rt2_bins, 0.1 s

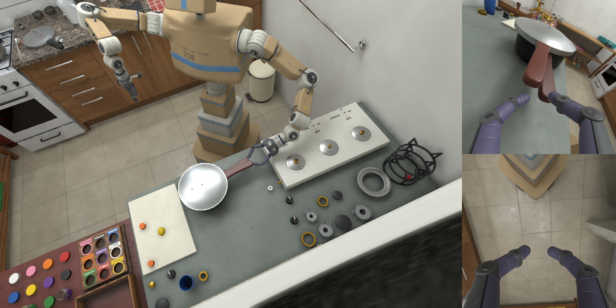R 337 -311 1015, 0 0 -100, 78 62 0, 25, tips 0 -21 146, 0 20 147. L 424 397 882, 66 -62 -43, -47 -78 42, 25, tips 0 21 146, 0 -21 146. Base. Camera 924 585 1970, -40 -25 -88, -38 92 -8

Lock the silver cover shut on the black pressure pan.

0 128 128 128 128 128 128 205 128 128 128 128 128 128 124 130 128 132 126 132 210 128 126 128 128 131 128 128 128 128
